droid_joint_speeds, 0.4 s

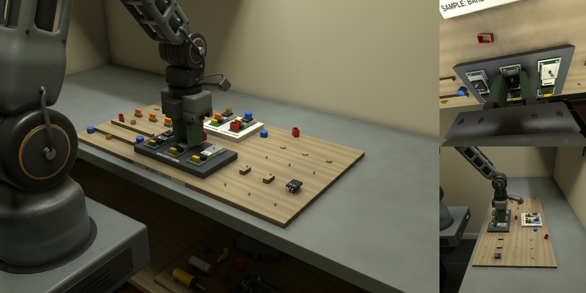R joints -1 13 126 0 40 4, 415 4 51, 1 0 -100, -4 -100 0, 26. Torso joints 462. Base. Camera -215 -549 426, 72 54 -43, 59 -81 -2

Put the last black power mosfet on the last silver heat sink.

[0.12, -0.14, -0.03, 0.00, 0.16, -0.10, 0.69, 0.000, 0.000, 0.000, 0.000]
